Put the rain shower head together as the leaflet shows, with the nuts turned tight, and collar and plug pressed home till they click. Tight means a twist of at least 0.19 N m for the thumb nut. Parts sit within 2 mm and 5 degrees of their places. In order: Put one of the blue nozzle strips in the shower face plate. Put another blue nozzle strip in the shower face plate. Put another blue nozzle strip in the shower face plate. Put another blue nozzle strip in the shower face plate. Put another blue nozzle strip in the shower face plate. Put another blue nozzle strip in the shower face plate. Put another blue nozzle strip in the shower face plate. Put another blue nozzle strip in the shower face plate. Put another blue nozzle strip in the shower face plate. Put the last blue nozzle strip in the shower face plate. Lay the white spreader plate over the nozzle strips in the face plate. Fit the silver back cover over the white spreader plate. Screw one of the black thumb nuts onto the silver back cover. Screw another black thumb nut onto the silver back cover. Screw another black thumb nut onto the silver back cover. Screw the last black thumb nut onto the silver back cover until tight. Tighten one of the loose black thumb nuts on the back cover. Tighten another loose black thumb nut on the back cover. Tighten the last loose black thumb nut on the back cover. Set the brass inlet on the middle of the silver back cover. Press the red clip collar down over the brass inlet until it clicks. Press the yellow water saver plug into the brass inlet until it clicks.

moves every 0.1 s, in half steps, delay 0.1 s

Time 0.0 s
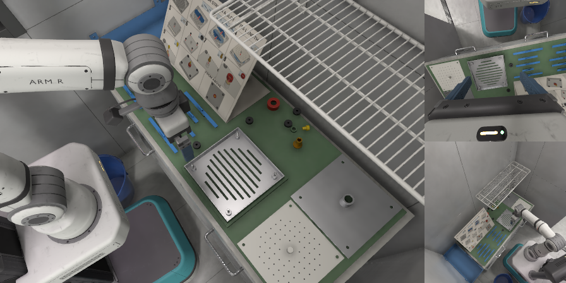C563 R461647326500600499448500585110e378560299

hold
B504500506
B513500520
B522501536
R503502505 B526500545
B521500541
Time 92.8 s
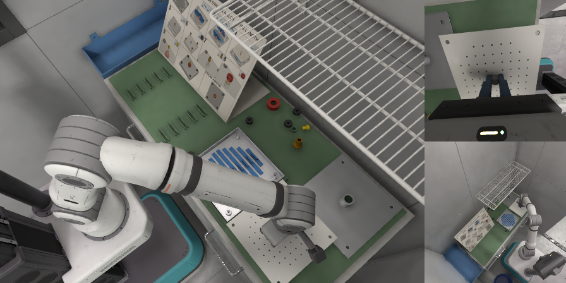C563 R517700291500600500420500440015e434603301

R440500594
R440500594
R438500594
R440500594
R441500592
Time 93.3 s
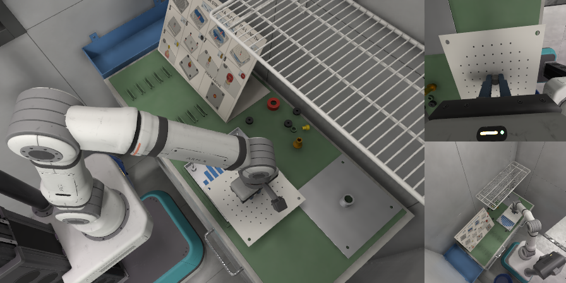C563 R501700315500600499420500440015e421597309

R445500585
R458498566
R473498544
R487500521
hold
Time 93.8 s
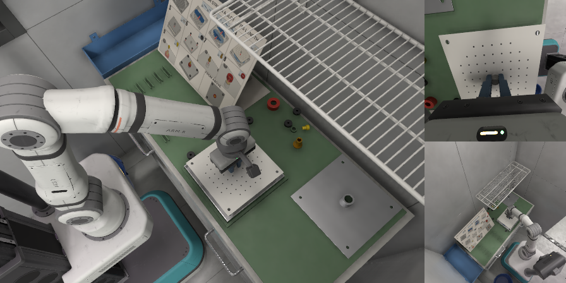C563 R492700330500600500420500440015e414595312

hold
hold
R501504498
R501512498
R500514500
R500512500
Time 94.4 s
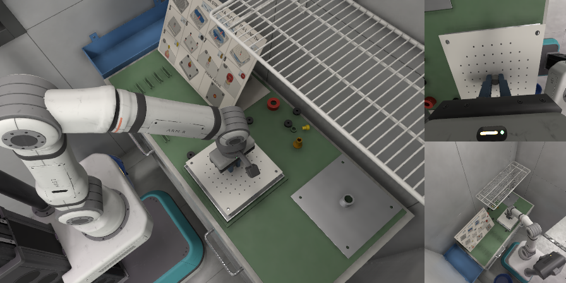C563 R492702330500600500420500440015e415596313

R500506500
hold
hold
R500510500
R500522500
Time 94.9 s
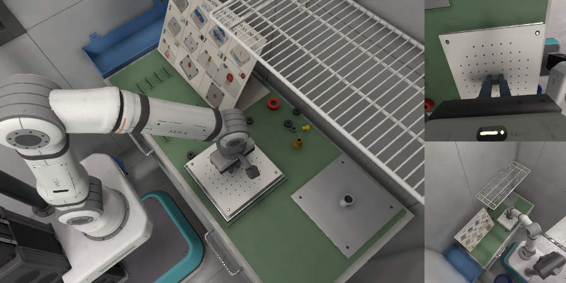C563 R492704330500600500420500440015e416596313

R500526500
R500520500
R498510499
hold
hold
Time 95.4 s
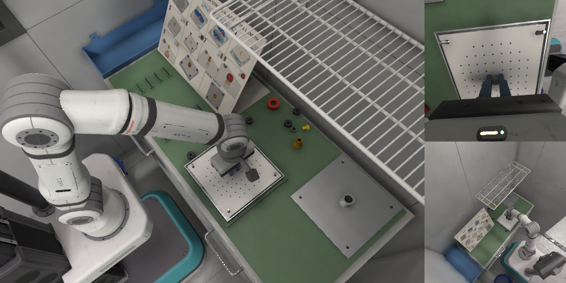C563 R492709330500600500420500440015e418597313

R500500500
R500500500500500500515
hold
hold
hold
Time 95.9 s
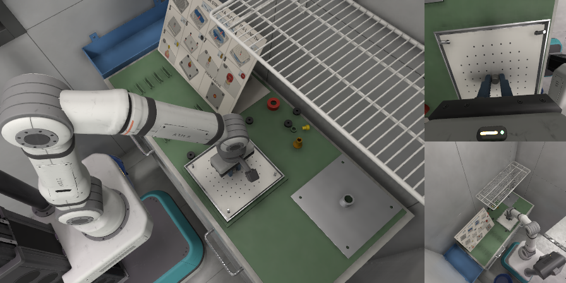C563 R492709330500600500420500440028e418597313

hold
hold
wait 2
R500486500
R507470498500500500520
R533464490
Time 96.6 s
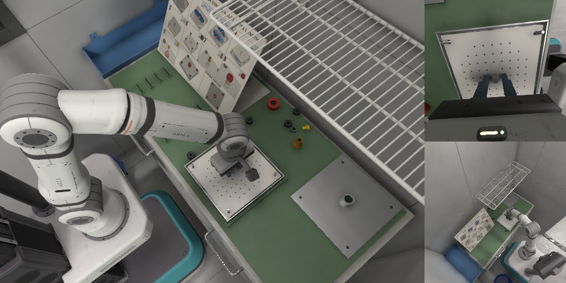C563 R492706330500600500420500440030e417596313

R566468479
R589482472
R598492470
R603498468
R603500468
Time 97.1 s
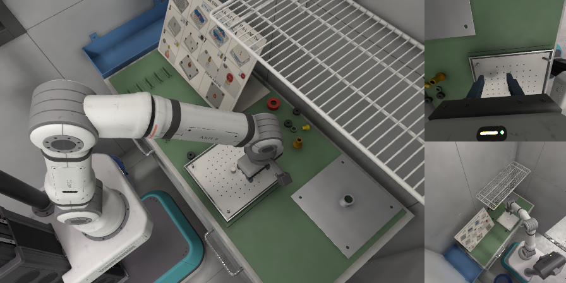C563 R514701323499600500420500440050e432602312

R603502468
R603502468
R603502468
R601502467
R600502469
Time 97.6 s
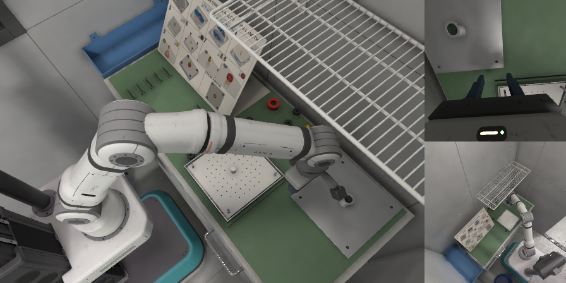C563 R541701315499600500420499440050e453615310

R602504470
R600504471
R593502471
R571500476
R545502485
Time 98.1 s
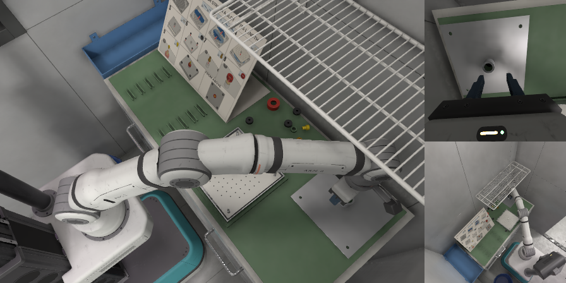C563 R565702307499600500420499440050e473638307

R521500494
hold
hold
hold
hold
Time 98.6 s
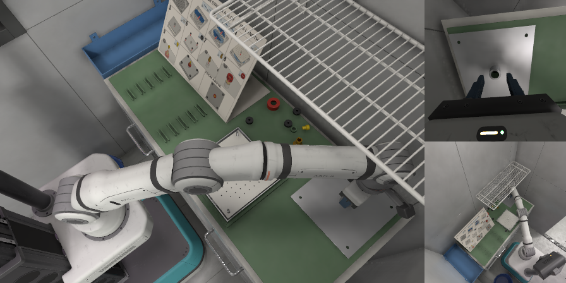C563 R568702306500600500420500440050e476641307

R500514500
R500530500
R502538501
R500536500
R500534500
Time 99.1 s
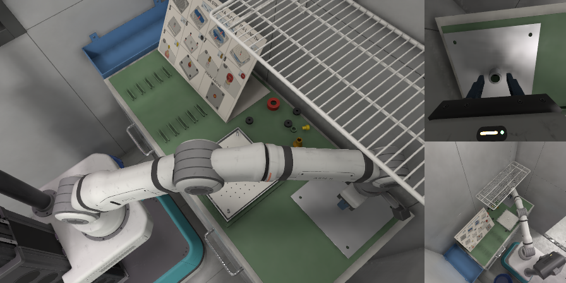C563 R568709307500600500420500440050e476642307

R498528499
R500518500
hold
hold
R500498500500500500460
R500498500500500500460
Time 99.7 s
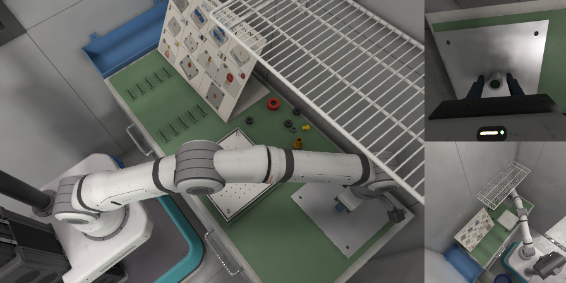C563 R568713307500600500420500440050e476643307

R500500500500500500460
R498500499500500500460
R498500499500500500467
hold
hold
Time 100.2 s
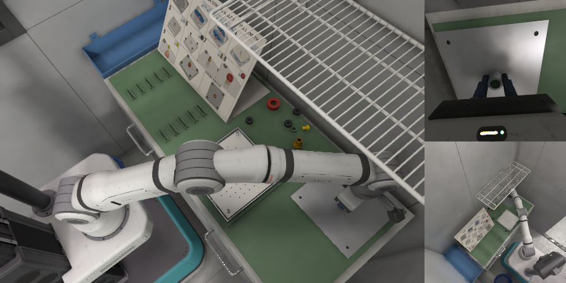C563 R568713307500600500420500440030e476643307

hold
R500482500
R497462501
R484436505
R465424512
R433444520
R405476528
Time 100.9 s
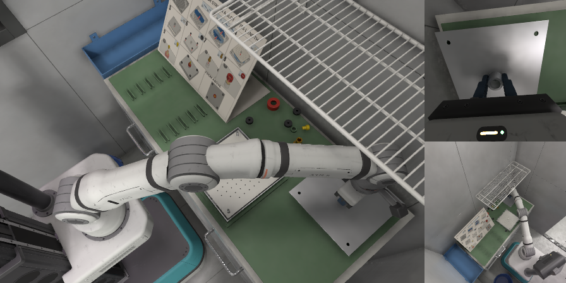C563 R563700308500600500420500440030e469631308

R391494532
R390496534
R391498532
R390496534
R391496532
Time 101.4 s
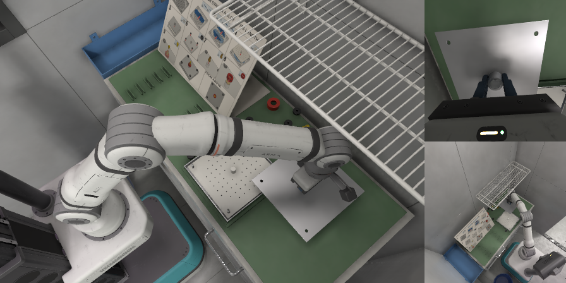C563 R535700317500600500420500440030e445609311

R391496532
R391496532
R392496535
R395498533
R402498531
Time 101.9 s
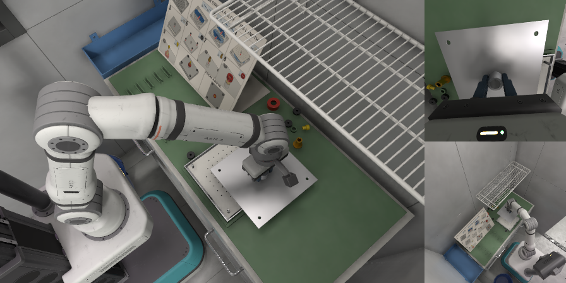C563 R506700326500600500420500440030e423598313

R423496524
R449496515
R477498507
hold
hold
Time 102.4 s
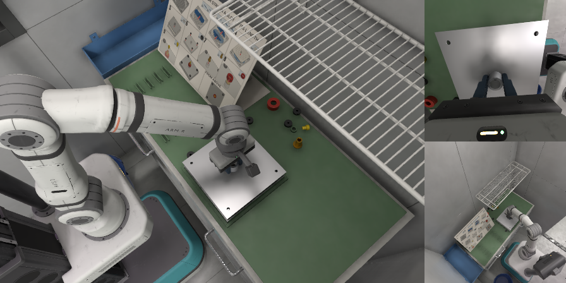C563 R491700330500600500420500440030e414595312

hold
R501504498
R501512498
R501514498
R500510500
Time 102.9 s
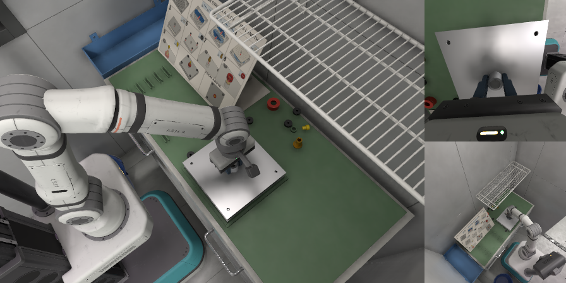C563 R492702330500600500420500440030e415596312

R500504500
hold
hold
R500508500
R500516500
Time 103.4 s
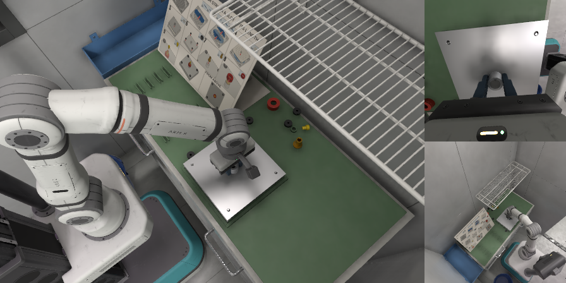C563 R492704330500600500420500440030e416596313

R498516499
R500510500
R500506500
R500502500
hold
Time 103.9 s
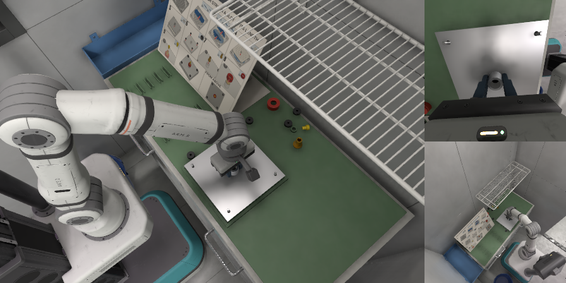C563 R492707330500600500420500440030e417596313

hold
R500500500500500500515
hold
hold
hold
hold
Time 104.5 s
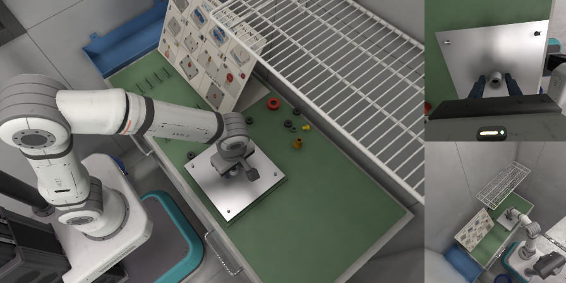C563 R492707330500600500420500440045e417596313

hold
R500484500
R500468500
R503452503
R511448510
R531458529500494500500
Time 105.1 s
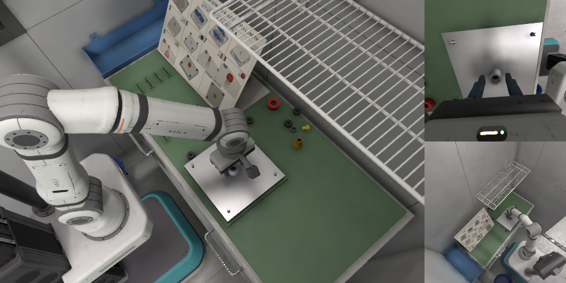C563 R492700330500600500420500440045e414595312

R552474548500488500490
R570494564500486500500
R578508571500486500500
R581518574500484500500
R583524575500484500500
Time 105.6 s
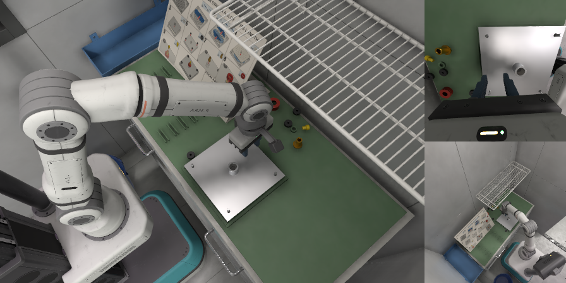C563 R508696345500600499427499432035e430602320

R581524574502486501500
R581524574503486499500
R580522572501484498500
R575522568501486498500
R556522549501490498500
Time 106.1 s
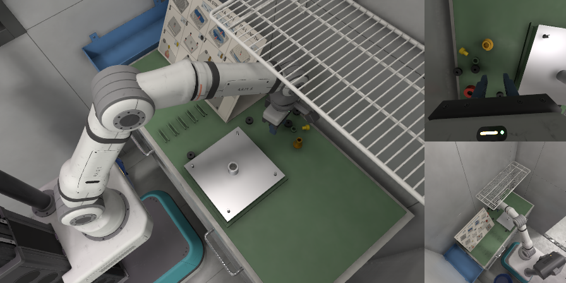C563 R531702366499600499438499422035e450617332

R533518529503494499500
R515508513
hold
hold
hold
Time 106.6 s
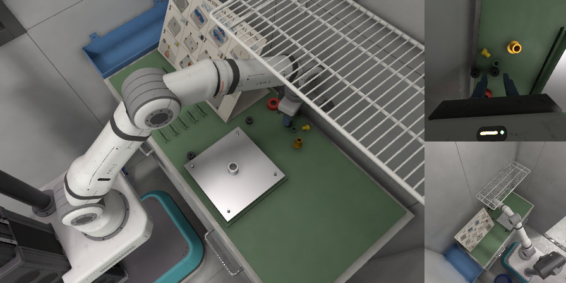C563 R536705370500600500440500420035e454622335

hold
R500512500
R500526500
R500536500
R499536502
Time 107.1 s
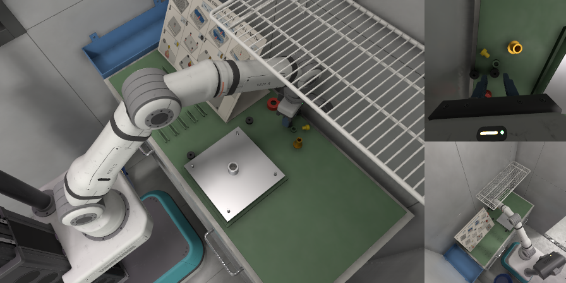C563 R536708370500600500440500420035e455623335

R499532502
R500526500
R501514498
hold
hold
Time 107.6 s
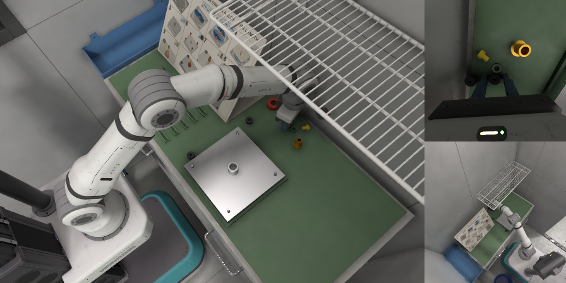C563 R536715370500600500440500420035e457624336

R498498499500500500464
hold
hold
hold
R500500500
hold
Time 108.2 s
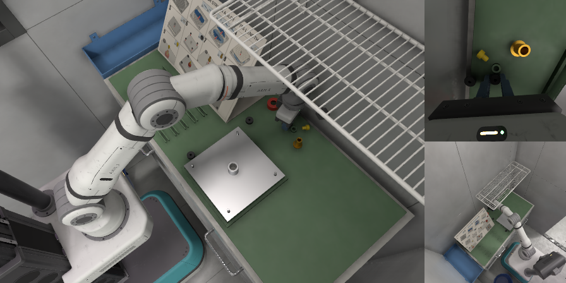C563 R536715370500600500440500420022e456624336

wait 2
R500486500
R494470500500496500500
R465460491500480500500
R432462482498460499500
R411464478500448500500
R404468478500444500500
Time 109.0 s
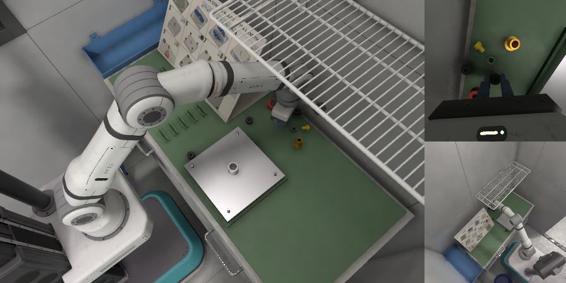C563 R526707368500600500457500410022e446613332

R403470475500444500500
R401472475499444502500
R403482475499446502500
R409492477499448502500
R430496484500460500500
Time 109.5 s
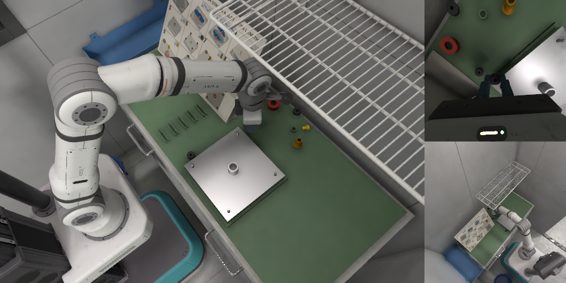C563 R499701361500600500511500401022e425600324

R455498490500474500500
R479500493499488502500
R494500498499496502500
R500500500
hold
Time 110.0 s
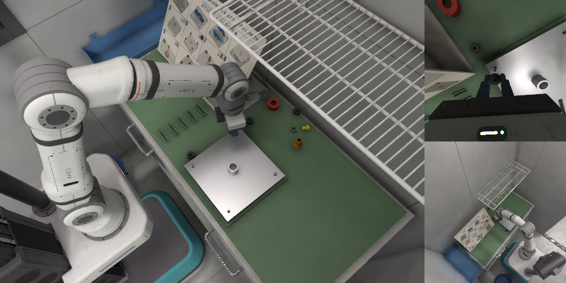C563 R493701359500600500523500403022e420598323

R502500501
R510506501
R518512502
R516514501
R508510501
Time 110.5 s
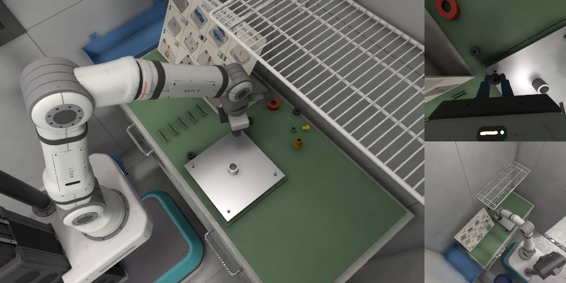C563 R495703360499600500523500403022e423600324

R502510501
R500510500
hold
hold
R500500500
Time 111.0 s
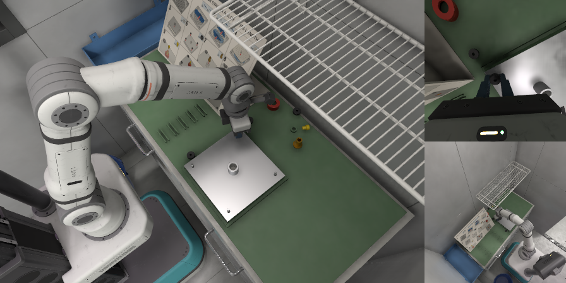C563 R496705360500600500523500403022e424600324

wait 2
R500502500
R501506498
R501510498
R501510498500508500500
R501506498500546500500
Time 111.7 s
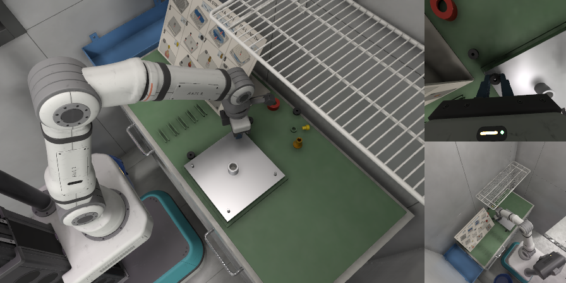C563 R496706360499600500521500402022e425600324

R501502498498588499500
R501500498500610500500
R501500498500614500500
R499500497500616500500
R499500497500616500500
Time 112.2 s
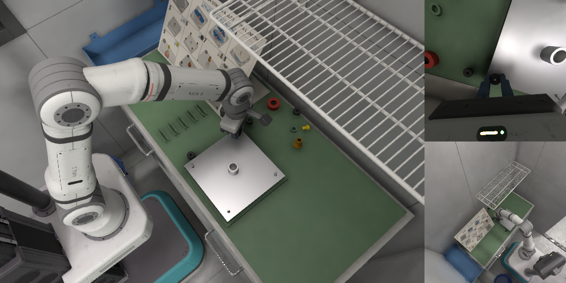C563 R496707360500600500435500424022e425600324

R499500497499614502500
R499500497499614502500
R499500497500616500500
R499500497499616502500
R499500497499616502500
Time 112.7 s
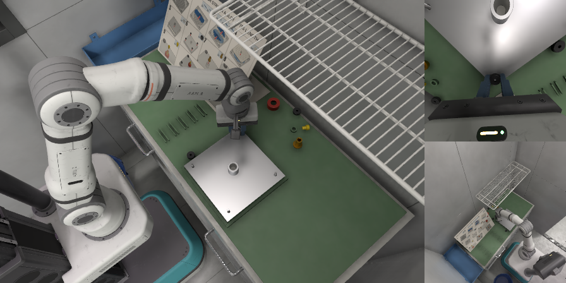C563 R496707360500600500402500518022e425600325

R499500497499616502500
R499500497501616503500
R497500497502614501500
R497500497500614500500
R497500497499616502500
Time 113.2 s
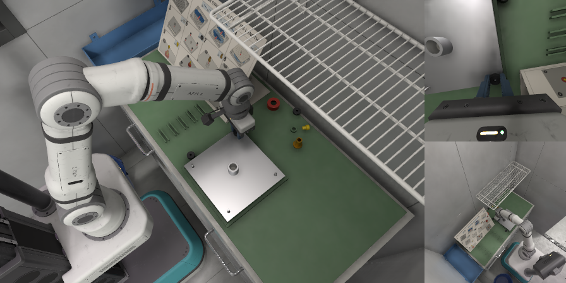C563 R496707360501600500476500597022e425600325

R499500497501616503500
R498500499501616503500
R498500499501616503500
R498500499502616501500
R498500499502614501500
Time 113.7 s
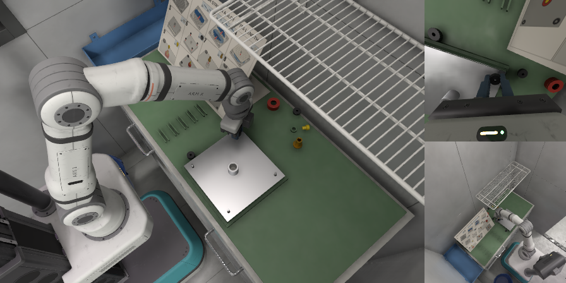C563 R496707360500600500573500569022e425600325

R498500499502614501500
R498500499502614501500
R498500499502614501500
R498500499499614502500
R500500500499616502500
